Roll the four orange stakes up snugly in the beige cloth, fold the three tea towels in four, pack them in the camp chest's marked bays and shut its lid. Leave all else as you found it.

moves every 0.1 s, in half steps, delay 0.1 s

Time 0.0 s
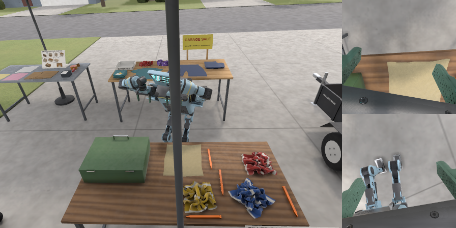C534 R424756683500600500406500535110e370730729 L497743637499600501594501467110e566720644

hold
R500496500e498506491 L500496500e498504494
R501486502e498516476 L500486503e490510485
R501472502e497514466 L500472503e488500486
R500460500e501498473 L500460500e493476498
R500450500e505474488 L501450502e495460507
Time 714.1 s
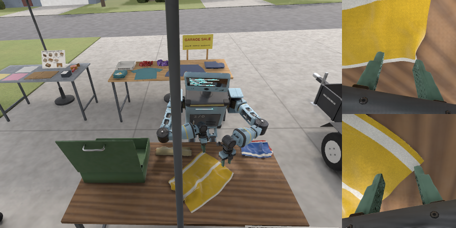C534 R551807561505599485498515599046e473762560 L586792508500600500590499545045e651741548

R493496498507534499500 L511516491500488500500
R492496497506534500500e500500500 L509516489500488500500
R492498499507534499500e496488495 L509516489500488500500
R492496499507536499500e495478494 L509514489498490501500
R493496498507536499500 L511516491498490501500
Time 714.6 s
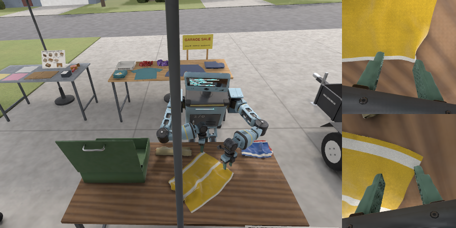C534 R549806561501600490531509595046e473761560 L589797505500600501584499554045e652743549

R493496498507534499500 L511514491500488500500
R492498499507534499500 L511518491502488499500
R492496499507534499500e494500502 L509514489500488500500
R492496499507536499500e493486498 L509514489500488500500
R493496498507534499500e490478495 L509514489500490500500
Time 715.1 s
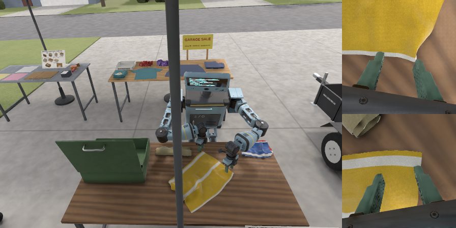C534 R547805560500600497560503580046e471760561 L592801503500600501578499563045e652745549

R494496500506528500500 L508512493499492498500
R496496498503520500500 L506508495499494498500
L503504497
R500502500502502499500
hold
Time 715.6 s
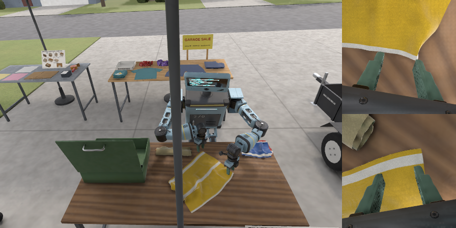C534 R546804560500600500574500567046e470758560 L593803501501600500574499567045e652746549

R500500500
hold
hold
R495522497 L499524496500498503500
R490546495 L496548493500494503500
R488556495 L495558491500494500500
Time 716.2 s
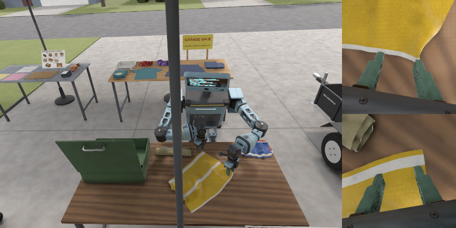C534 R545809560500600500574500567046e469761562 L593808501499600501573500569045e652748549

R488550495498498501500 L497550490
R492532497 L499532496498498501500
L502512499
hold
hold
